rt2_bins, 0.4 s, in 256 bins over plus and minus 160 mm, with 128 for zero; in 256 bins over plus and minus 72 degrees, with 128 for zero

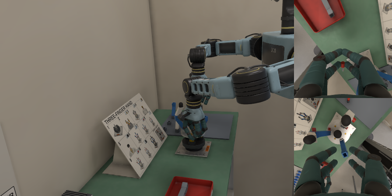R 396 -126 264, 1 2 -100, -96 -28 -1, 28, tips 19 -22 131, 19 22 131, -19 22 131, -19 -22 131. L 453 60 181, 2 -7 -100, 68 -73 6, 0, tips 19 3 130, 19 -7 131, -19 -11 131, -19 11 131. Base. Camera 585 1074 674, 5 -95 -29, -100 -2 -10

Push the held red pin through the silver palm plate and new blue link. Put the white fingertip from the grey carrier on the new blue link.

0 144 85 150 129 128 55 190 128 128 128 128 128 128 128 128 128 128 128 128 135 59 92 122 126 125 254 128 128 128 128 128 128 128 128 128 128 128 128 128 128 128
